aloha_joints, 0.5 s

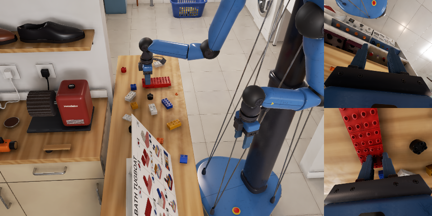R joints 31 8 85 0 -94 -19, 429 -429 43, 0 0 -100, 21 98 0, 25. L joints 0 -31 141 0 -110 0, 235 216 157, 0 0 -100, 0 100 0, 49. Torso joints 832. Base. Camera 791 863 1034, -24 -71 -67, -94 33 0
[-0.002, -0.543, 2.465, -0.002, -1.922, 0.002, 0.53, 0.549, 0.146, 1.491, 0.001, -1.635, -0.338, 0.26, 0.832, 0.000, 0.000, 0.000]

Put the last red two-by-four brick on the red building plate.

[-0.002, -0.543, 2.465, -0.002, -1.922, 0.002, 0.53, 0.549, 0.145, 1.494, 0.001, -1.637, -0.339, 0.42, 0.832, 0.000, 0.000, 0.000]
